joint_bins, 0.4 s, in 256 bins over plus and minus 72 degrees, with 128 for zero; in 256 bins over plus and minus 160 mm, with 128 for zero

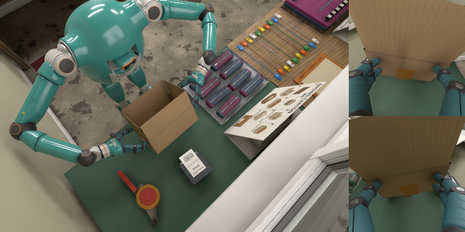R joints 43 76 -28 104 137 -51 -8, 476 -181 145, 12 90 -41, 93 3 36, 111, tips 0 -65 145, 12 64 147, -12 63 147. L joints 38 70 -25 118 116 -36 13, 464 122 144, 26 -89 -37, -92 -11 -38, 111, tips 0 65 145, 12 -64 146, -12 -63 147. Torso joints 418. Base. Camera 817 -211 1096, -30 23 -93, 64 77 -2

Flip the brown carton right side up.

142 124 113 117 125 115 152 194 128 128 128 128 127 128 128 128 128 140 129 115 120 131 118 151 194 128 128 128 128 128 129 128 128 128 128 128 128 128
